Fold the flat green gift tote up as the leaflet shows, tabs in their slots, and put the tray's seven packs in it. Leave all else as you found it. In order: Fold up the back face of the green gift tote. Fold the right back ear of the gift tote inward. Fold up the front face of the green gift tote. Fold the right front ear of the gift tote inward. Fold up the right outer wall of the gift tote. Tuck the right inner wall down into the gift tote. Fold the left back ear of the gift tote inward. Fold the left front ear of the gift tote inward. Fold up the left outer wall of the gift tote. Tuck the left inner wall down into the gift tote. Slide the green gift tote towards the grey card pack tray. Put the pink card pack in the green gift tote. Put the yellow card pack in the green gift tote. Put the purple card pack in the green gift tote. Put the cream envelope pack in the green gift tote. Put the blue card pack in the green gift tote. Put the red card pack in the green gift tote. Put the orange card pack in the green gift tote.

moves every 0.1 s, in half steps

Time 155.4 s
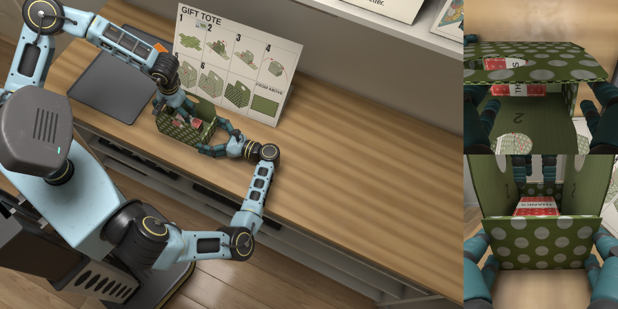C565 R485776395412517544545500590103t519442632i519561631m481560632r481442632e504757301 L455759409501600500410501544100t518558631i519442631m481442631r481558631e388673421

L360496574
L359500576
L369502577500504503500e358536532
L399506576500522503500e382562535
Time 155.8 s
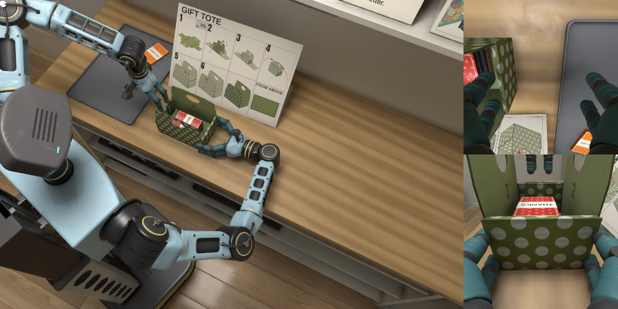C565 R485776395412517544545500589103t519442632i519561631m481560632r481442632e504757301 L432759422501600500411501546100t518558631i519442631m481442631r481558631e363674427

L433508580500544503500r500501500e414578534
L469510584502564504500e455582533
L490512587502574504500e481576528
L503512588503580503500e500556521
